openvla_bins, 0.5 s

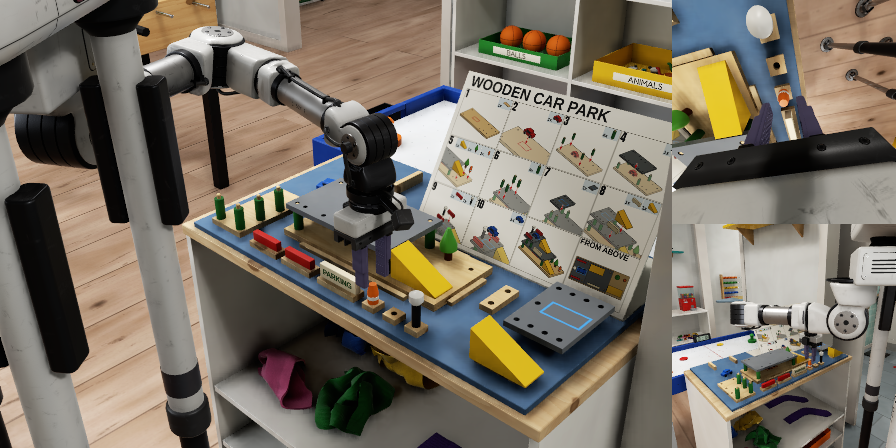R 56 76 1252, 4 87 49, -72 36 -59, 34. Base. Camera 757, -4 -87 -49

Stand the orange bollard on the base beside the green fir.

128 143 137 128 128 128 80 128 128 128
